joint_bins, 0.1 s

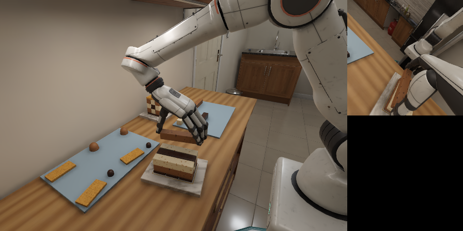R joints -9 29 87 -49 126 130, 519 37 149, -1 -1 -100, -96 -27 1, 136, tips 20 -19 173, 30 148 177, 6 146 178, -18 142 173, -39 143 148. Torso joints 537. Base. Camera 261 506 509, 46 -75 -47, -85 -52 -1

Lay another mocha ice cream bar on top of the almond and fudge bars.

127 128 128 131 128 133 242 129 127 128 128 128 128 128 128 128 128 128 128 128 128 128 128 128 128 128
